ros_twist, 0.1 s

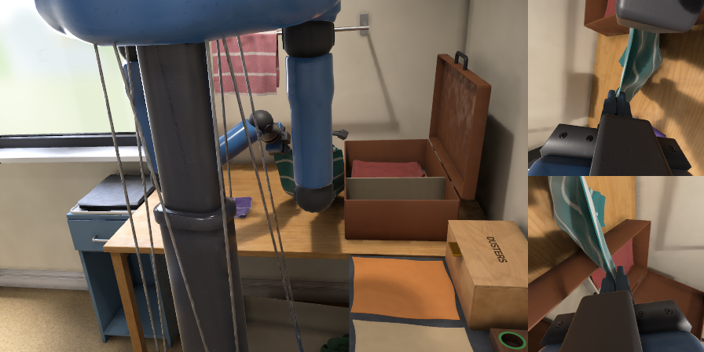R 526 -144 995, 75 -12 -65, 66 14 74, 6. L 493 4 995, 75 -5 -66, -66 -14 -74, 6. Base. Camera -895 -507 1516, 85 37 -38, 37 -93 -8

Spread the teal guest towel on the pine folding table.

right_twist: {linear: {x: -0.071, y: 0.004, z: -0.051}, angular: {x: -0.07, y: 0.42, z: 0.04}}
right_gripper: {position: 0.006}
left_twist: {linear: {x: -0.070, y: 0.005, z: -0.051}, angular: {x: -0.09, y: 0.47, z: -0.01}}
left_gripper: {position: 0.005}
cmd_vel: {linear: {x: 0.000, y: 0.000}, angular: {z: 0.00}}
